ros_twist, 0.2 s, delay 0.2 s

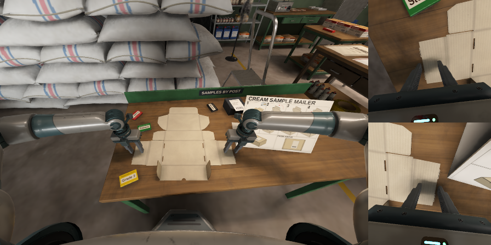R 489 -262 25, 0 7 -100, 1 -100 -7, 50. L 487 268 25, 0 -7 -100, 0 -100 7, 50. Base. Head 0 49. Camera 133 0 673, 66 0 -75, 0 -100 0

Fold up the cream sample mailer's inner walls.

right_twist: {linear: {x: 0.004, y: 0.007, z: -0.039}, angular: {x: 0.00, y: 0.00, z: 0.00}}
right_gripper: {position: 0.050}
left_twist: {linear: {x: -0.003, y: -0.010, z: -0.039}, angular: {x: 0.00, y: 0.00, z: 0.00}}
left_gripper: {position: 0.050}
cmd_vel: {linear: {x: 0.000, y: 0.000}, angular: {z: 0.00}}
head: {pan: 0.00, tilt: 0.00}
